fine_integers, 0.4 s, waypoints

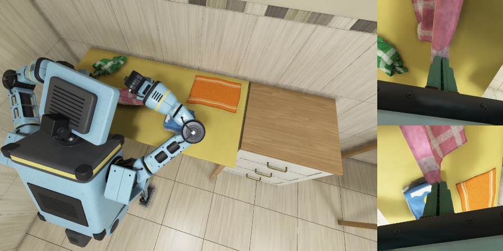R 492 -196 1053, 38 0 -93, 93 0 38, 2. L 465 145 1028, 32 0 -95, -95 2 -32, 1. Base. Camera 35 -528 1787, 41 12 -90, 27 -96 -1
49210,-19624,105253,20108,20036,3909,183,46541,14479,102799,-20177,20693,-3340,138,0,0,0

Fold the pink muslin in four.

53332,-19516,110253,19440,19355,4956,0,50663,14587,107799,-19764,19744,-4510,0,-7,6,0
